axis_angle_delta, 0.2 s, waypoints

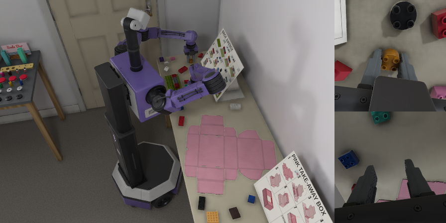R 364 -111 92, 0 0 -100, 94 -35 0, 48. L 585 279 17, 0 0 -100, -94 34 0, 30. Base. Camera -421 -1233 1479, 31 60 -74, 86 -51 -5

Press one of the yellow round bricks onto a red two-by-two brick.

left position: -0.3 -0.1 1.4; gripper: 0.0
base: 0.0 0.0 0.0
